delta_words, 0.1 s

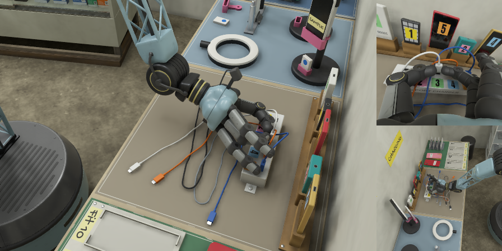R 184 659 583, 85 30 -43, -39 -20 -90, 9, tips 0 -18 159, 30 94 177, 0 14 161, -30 95 176. Camera 721, 0 73 68, 100 1 0

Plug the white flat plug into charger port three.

R right 1 down 1 away 2 tipaway 0 close 9t500517489i500501500m500474482r500499500
